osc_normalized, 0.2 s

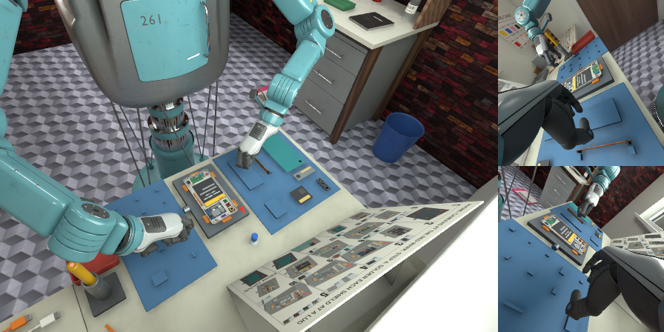R 489 -215 56, 0 0 -100, 9 100 0, 25, tips 16 19 106, 17 74 107, 7 44 74. L 388 74 41, 1 0 -100, -34 94 0, 6, tips 18 -30 106, 18 -60 107, 6 -43 74. Base. Camera 761 -257 641, -47 42 -77, 58 81 9

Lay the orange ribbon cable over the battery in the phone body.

[0.000, 0.000, 0.000, 0.000, 0.000, 0.000, 0.48, 0.000, 0.000, 0.000, 0.000, 0.000, 0.000, 0.000, 0.000, 0.000, -0.008, 0.078, -0.023, -0.003, -0.005, -0.224, 0.91, 0.002, 0.004, 0.001, -0.001, -0.007, 0.002, 0.000, -0.003, 0.009, 0.000, 0.000, 0.000]
